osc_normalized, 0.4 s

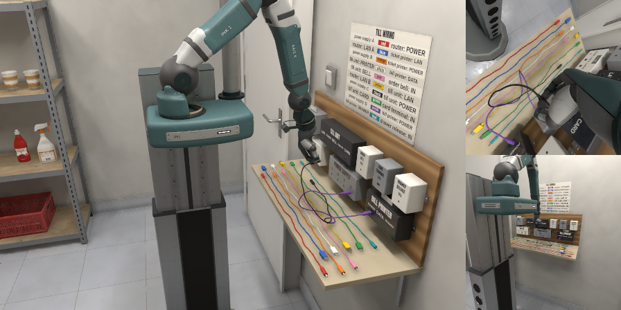R 49 440 1076, 57 30 -76, -81 10 -57, 1, tips 18 35 106, 18 56 108, 6 45 62. Base. Camera 1160 -67 1664, -89 17 -41, 21 98 -3

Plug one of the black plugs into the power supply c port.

[-0.063, 0.239, -0.504, -0.050, -0.021, 0.115, 1.00, 0.010, 0.040, -0.022, 0.013, -0.037, -0.030, 0.000, 0.000, 0.007, 0.000, 0.000, 0.000]
